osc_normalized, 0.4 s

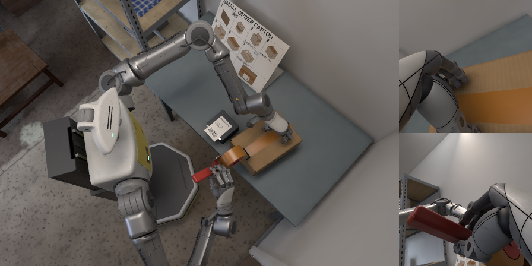R 370 -180 248, -19 98 -9, 57 18 80, 17, tips 15 29 135, 26 59 135, 6 64 135, -11 67 130. L 686 -82 130, 1 -3 -100, -71 70 -2, 77, tips 11 -4 133, 25 -97 136, 6 -98 136, -11 -98 131. Base. Camera 340 -398 1374, 2 32 -95, 96 -26 -7

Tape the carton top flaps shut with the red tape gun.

[-0.147, -0.040, -0.298, 0.126, -0.380, -0.001, 0.96, 0.006, 0.000, 0.000, 0.000, 0.000, 0.000, -0.004, -0.006, -0.001, 0.000, 0.000, 0.000, 0.000, 0.000, 0.000, 0.000, 0.000, 0.000, -0.49, 0.000, 0.000, 0.000, 0.000, 0.000, 0.000, 0.000, 0.006, -0.001, 0.000, 0.000, 0.000, 0.000, 0.000, 0.000]
